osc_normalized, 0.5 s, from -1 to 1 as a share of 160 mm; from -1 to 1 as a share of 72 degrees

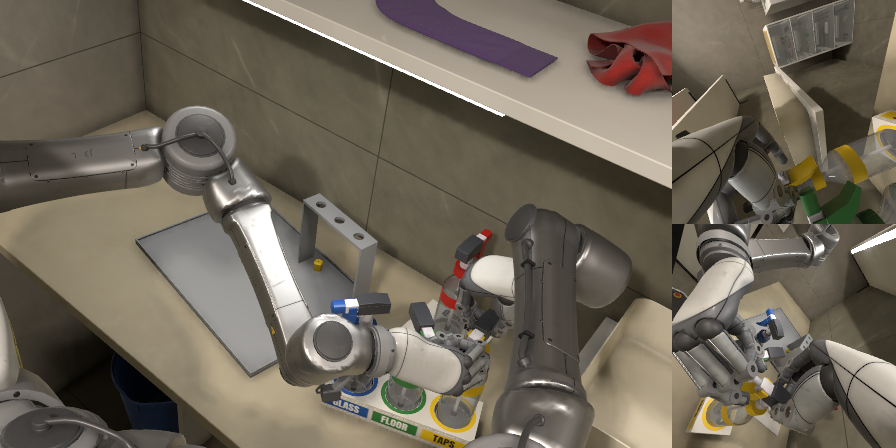R 699 -269 256, 25 3 -97, -14 99 -1, 17, tips 15 31 134, 27 64 135, 8 65 135, -11 47 60. L 649 -281 242, 94 15 -30, -18 98 -6, 20, tips 14 -25 134, 17 -76 135, 7 -47 78, -11 -44 70. Base. Camera 29 -606 976, 55 55 -63, 76 -65 10

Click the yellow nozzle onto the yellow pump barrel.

[-0.001, 0.002, -0.001, 0.000, 0.000, 0.000, 0.97, 0.006, 0.000, 0.000, 0.000, 0.000, 0.000, 0.000, 0.000, 0.000, 0.000, 0.000, 0.000, -0.372, 0.287, 0.162, -0.160, -0.092, -0.043, 0.83, 0.005, -0.043, -0.003, 0.001, 0.041, -0.002, 0.000, 0.000, 0.000, 0.000, 0.004, 0.009, 0.000, 0.000, 0.000]
